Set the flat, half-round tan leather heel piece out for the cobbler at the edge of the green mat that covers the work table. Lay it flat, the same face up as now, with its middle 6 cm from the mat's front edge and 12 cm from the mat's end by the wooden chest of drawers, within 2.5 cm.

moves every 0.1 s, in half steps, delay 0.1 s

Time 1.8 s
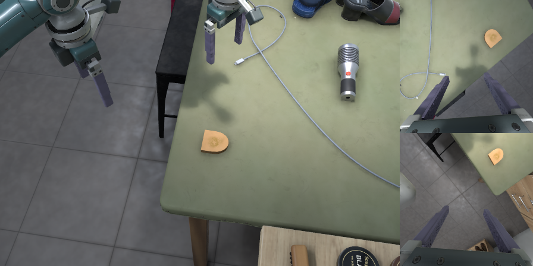C558 R446654371502600501562499421080e397611347 L511673413500600499427499432080e509624468

hold
L496506491500496498500
L490516475497488494500
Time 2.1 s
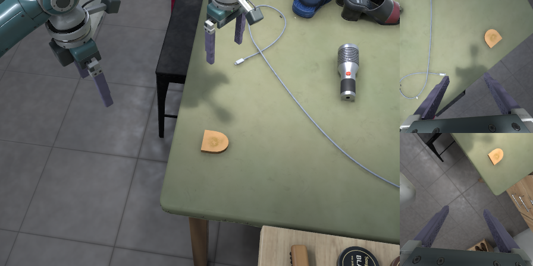C558 R446654371502600501562499421080e397611347 L510673413500600499428500431080e509625467

L482530454494480491500
L477540439494474487500
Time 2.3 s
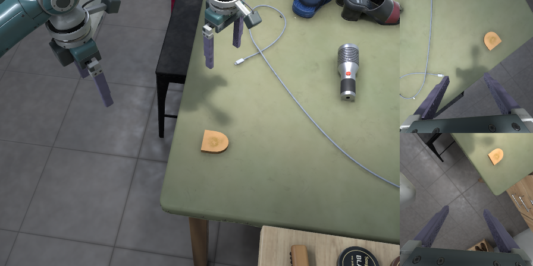C558 R446654371502600501562499421080e397611347 L509676409503600498432501427080e509626465

L475548429491470483500
L475552425491468483500
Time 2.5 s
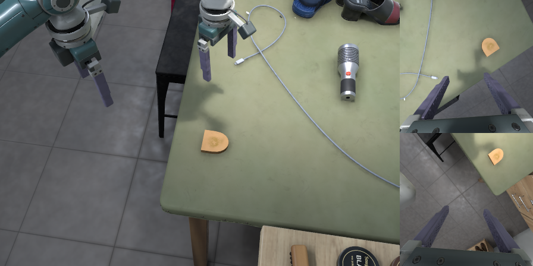C558 R446654371502600501562499421080e397611347 L507680402509600496440502420080e509630459

L475554427491466483500
L477554429489466484500
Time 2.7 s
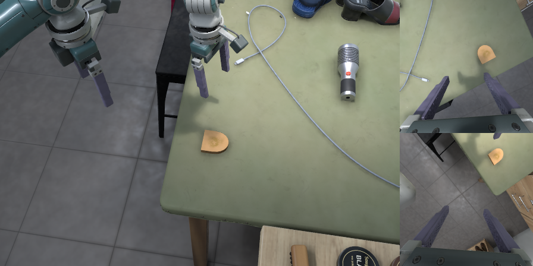C558 R446654371502600501562499421080e397611347 L504686395515599495449503414080e507633452

L480558430489466482500
L484562434489466482500
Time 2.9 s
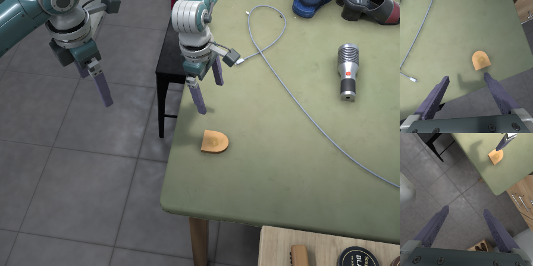C558 R446654371502600501562499421080e397611347 L502691388521597493460503409080e505637445

L490564441491468483500
L497564450491470485500
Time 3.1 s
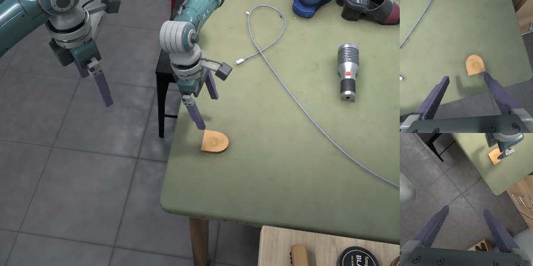C558 R446654371502600501562499421080e397611347 L501697382528596493470502404080e501641439

L504558465494476489500
L509550480494484491500
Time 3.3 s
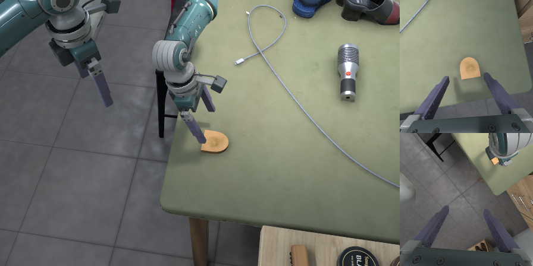C558 R446654371502600501562499421080e397611347 L501703378532594494479501402080e497644435

L509534492497492494500
hold
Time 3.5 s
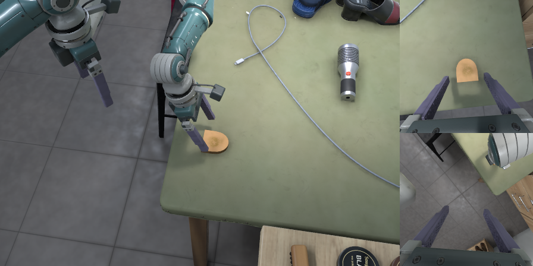C558 R446654371502600501562499421080e397611347 L502707377535594494483500402080e495645434

hold
hold
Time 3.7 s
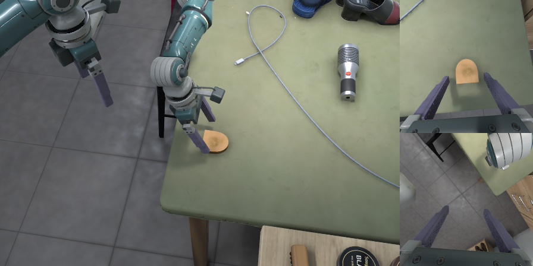C558 R446654371502600501562499421080e397611347 L502708377535594494483500401080e495646434

L506512497
L509526496
L511532496
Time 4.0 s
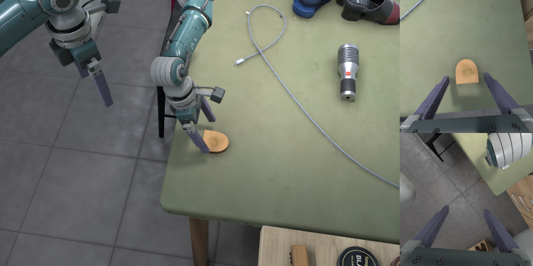C558 R446654371502600501562499421080e397611347 L502709376535594494483500402080e495646433

L510528498498498500500
L508522499
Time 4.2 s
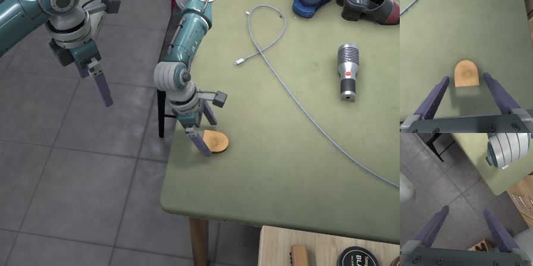C558 R446654371502600501562499421080e397611347 L503712376535594494483500401080e494647433

L506518499
L504510499
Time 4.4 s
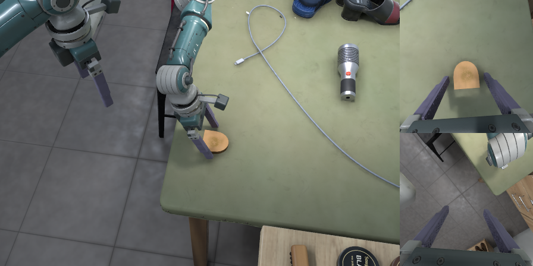C558 R446654371502600501562499421080e397611347 L504714376535594494484499401080e494648433

hold
hold
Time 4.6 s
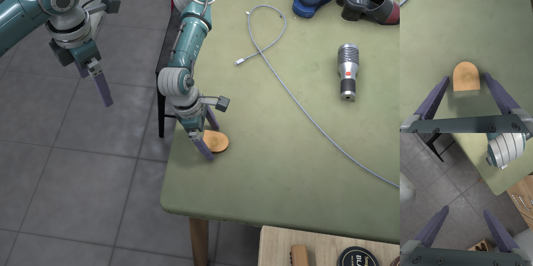C558 R446654371502600501562499421080e397611347 L505715376535594494484499401080e493648433

L500500500500500500460
L500500500500500500460
L500500500500500500460
hold
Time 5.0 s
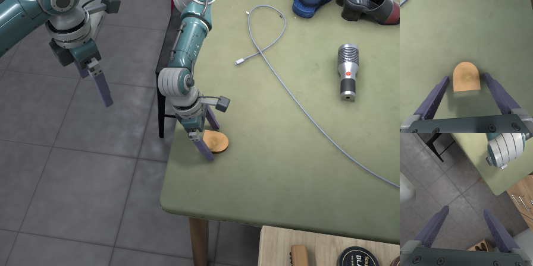C558 R446654371502600501562499421080e397611347 L505715376535594494484499401080e493648433

L500500500500500500460
L500500500500500500460
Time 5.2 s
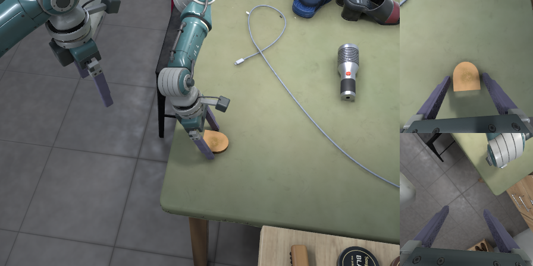C558 R446654371502600501562499421080e397611347 L505715376535594494484499401065e493648433

L500500500500500500460
L500500500500500500490
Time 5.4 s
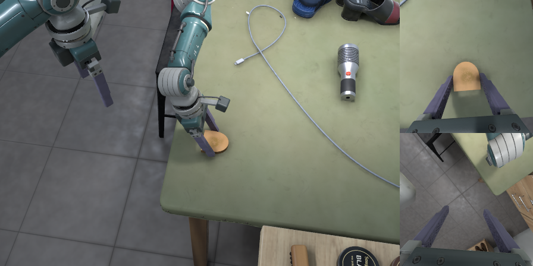C558 R446654371502600501562499421080e397611347 L505715376535594494484499401059e493648433

L500496500500500500490
L498480498500500500490
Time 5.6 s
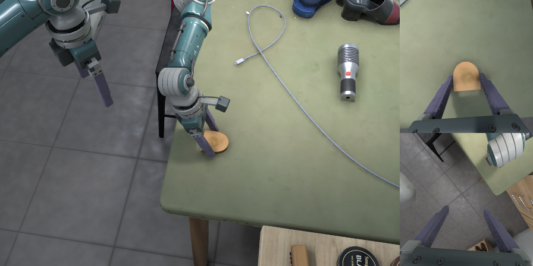C558 R446654371502600501562499421080e397611347 L504715376535594494484500401059e494648433

L495464495
L488454488
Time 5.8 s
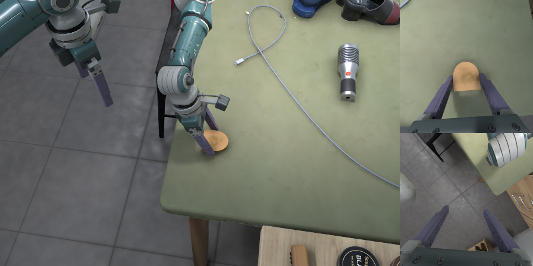C558 R446654371502600501562499421080e397611347 L504712376535594494483499401059e494647433

L481458485
L483472487
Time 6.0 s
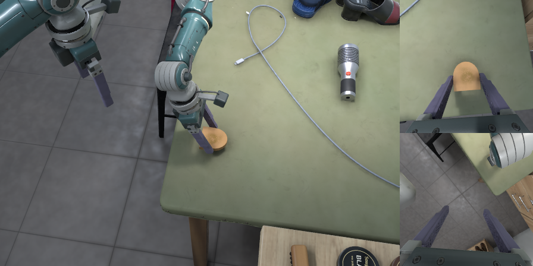C558 R446654371502600501562499421080e397611347 L502707374535594494484499401059e494645432

hold
hold
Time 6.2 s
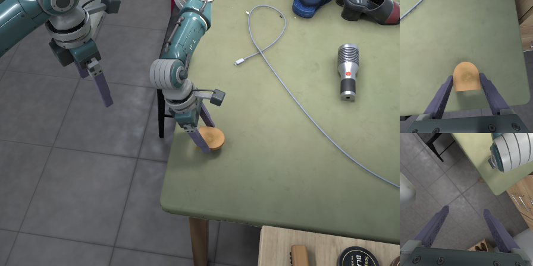C558 R446654371502600501562499421080e397611347 L501706373535594494484499401059e494645431

hold
L488494490500508500500
L476488482500518500500
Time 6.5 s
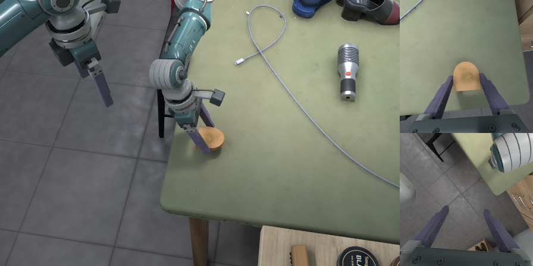C558 R446654371502600501562499421080e397611347 L501706373535594494483499401059e494645431

L462486470500528500500
L455490465500534500500
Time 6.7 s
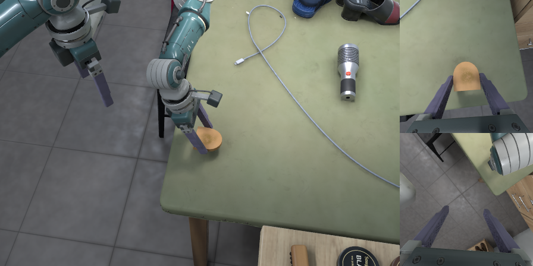C558 R446654371502600501562499421080e397611347 L499705371534594491476500403059e493644429

L453504462500536500500
L457518465500534498500
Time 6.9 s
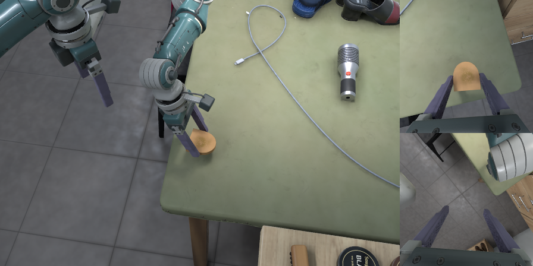C558 R446654371502600501562499421080e397611347 L494704368533594487465500406059e492644427

L469530473500530500500
L479534483500526500500
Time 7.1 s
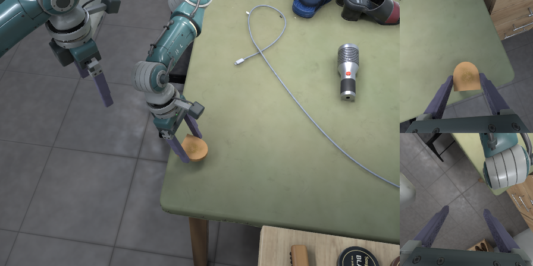C558 R446654371502600501562499421080e397611347 L490706364532593484455500411059e490645426

L488536492500520500500
L493536495500514500500
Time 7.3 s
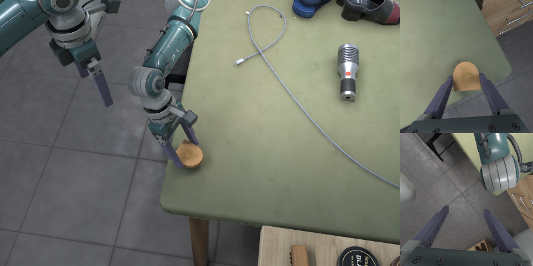C558 R446654371502600501562499421080e397611347 L488710363530593481447500415059e489646426

L495530497
L498522498
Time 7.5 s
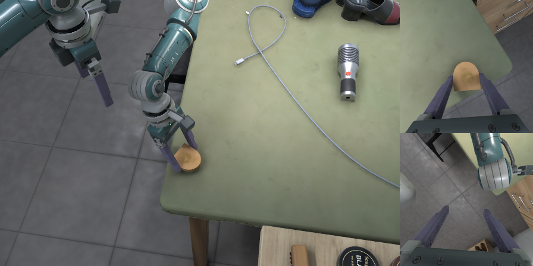C558 R446654371502600501562499421080e397611347 L488713362529593480444500417059e488647426

L500512500
hold
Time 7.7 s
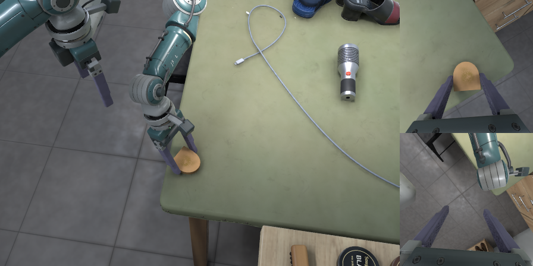C558 R446654371502600501562499421080e397611347 L487715362529594480443500418059e488648426

L502502500
hold
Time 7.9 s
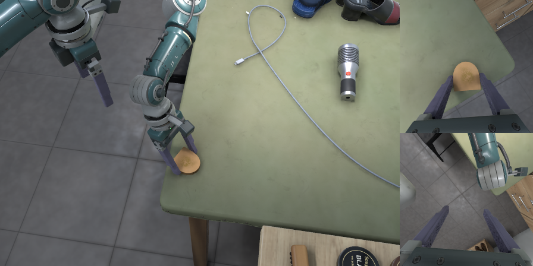C558 R446654371502600501562499421080e397611347 L487715362529594480443500418059e488648426

hold
L502502500500500498521
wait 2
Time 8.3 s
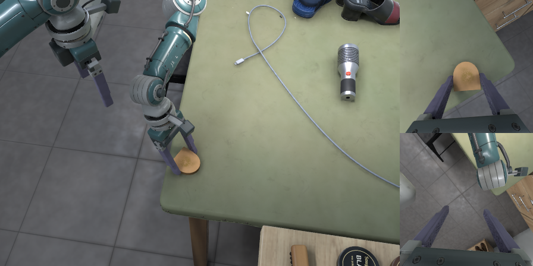C558 R446654371502600501562499421080e397611347 L487715362529593480443500418059e488648426

hold
hold
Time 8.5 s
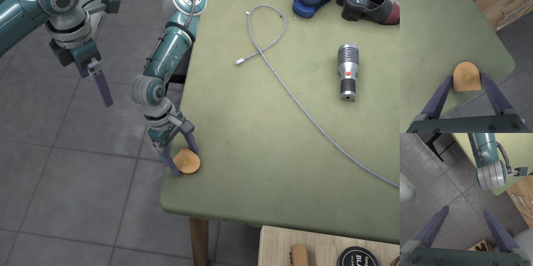C558 R446654371502600501562499421080e397611347 L488716362530593480443500418075e488648426

hold
L500490500
